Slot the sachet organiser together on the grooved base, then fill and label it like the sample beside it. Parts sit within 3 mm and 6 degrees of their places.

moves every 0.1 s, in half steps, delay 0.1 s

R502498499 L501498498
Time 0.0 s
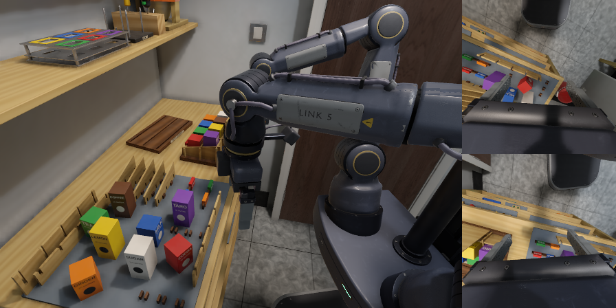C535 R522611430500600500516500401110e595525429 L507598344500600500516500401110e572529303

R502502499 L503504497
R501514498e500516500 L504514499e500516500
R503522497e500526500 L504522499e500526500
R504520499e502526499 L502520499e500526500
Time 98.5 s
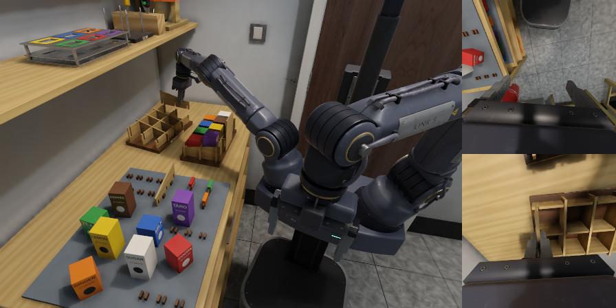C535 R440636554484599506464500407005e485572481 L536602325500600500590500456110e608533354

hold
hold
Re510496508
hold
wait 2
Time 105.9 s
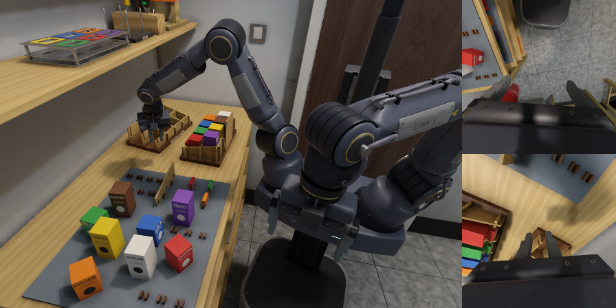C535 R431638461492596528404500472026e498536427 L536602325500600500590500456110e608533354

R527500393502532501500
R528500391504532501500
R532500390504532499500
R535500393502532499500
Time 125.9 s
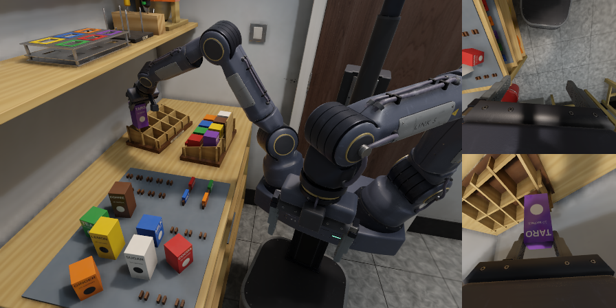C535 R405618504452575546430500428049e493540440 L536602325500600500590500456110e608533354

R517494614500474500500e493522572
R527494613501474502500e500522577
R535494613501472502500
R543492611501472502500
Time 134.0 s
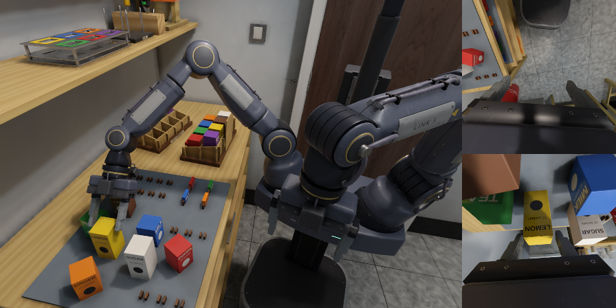C535 R422641360490574434599501485063e479552439 L536602325500600500590500456110e608533354

R502498501500500500496
hold
R502498501500500500496
hold
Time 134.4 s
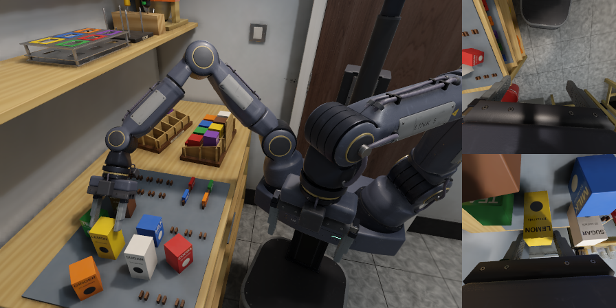C535 R422641360490574434599500485052e479552439 L536602325500600500590500456110e608533354

R502498501500500500496
hold
R502496501500500500496
hold
hold
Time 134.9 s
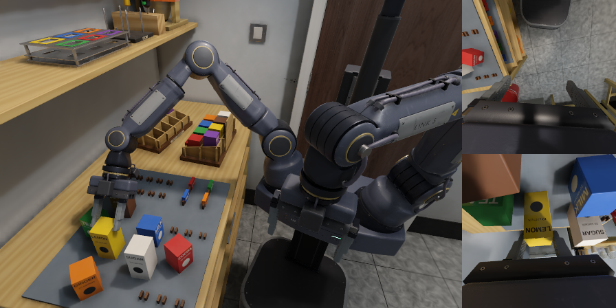C535 R422641360490574434599500485049e479552439 L536602325500600500590500456110e608533354

hold
R504472499500500500506
R502444501
R496414507500504500500
R487404514500506500500
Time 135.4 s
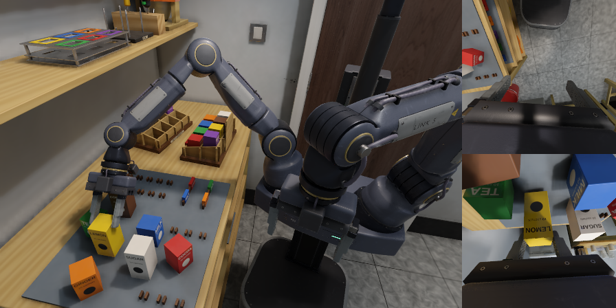C535 R422634360490575434599500485049e484547438 L536602325500600500590500456110e608533354

R477412523500510500500
R468434534498512501500
R451464555498520501500
R436490576500526500500
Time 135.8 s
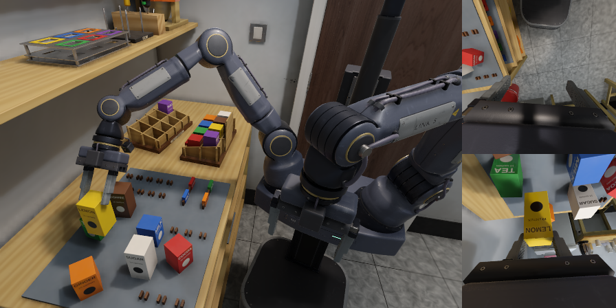C535 R417618366485574435597500477049e489543440 L536602325500600500590500456110e608533354

R431504589500530500500
R435506595501532502500
R443506596501532502500
R455508591500528500500
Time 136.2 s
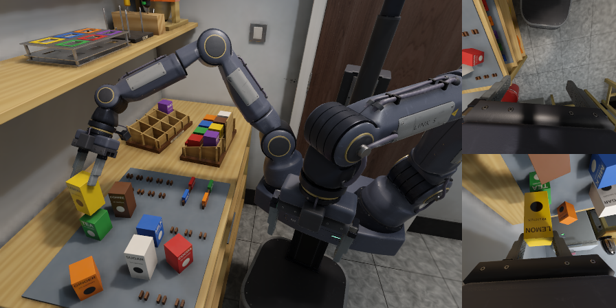C535 R402619384471574440590500457049e488544442 L536602325500600500590500456110e608533354

R464514595500528500500
R468518604501530502500
R476510610501530502500
R484502616500532500500
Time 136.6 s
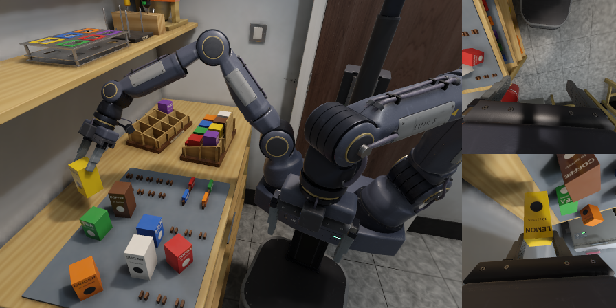C535 R393622408457574448577500436049e489544446 L536602325500600500590500456110e608533354

R493496618500532500500
R502492622500534500500
R511488622500534500500
R516486620500532500500
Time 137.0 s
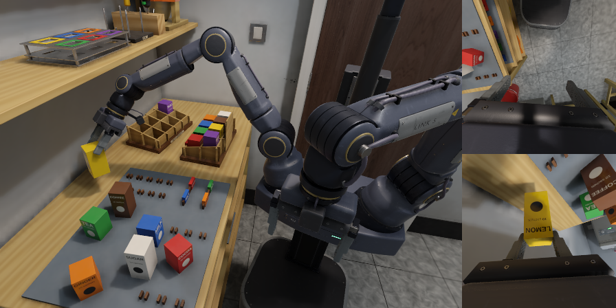C535 R392622429448574458562500422049e494542449 L536602325500600500590500456110e608533354

R520486619502532499500
R526486617502532499500
R530484618501534502500
R534486615500532500500
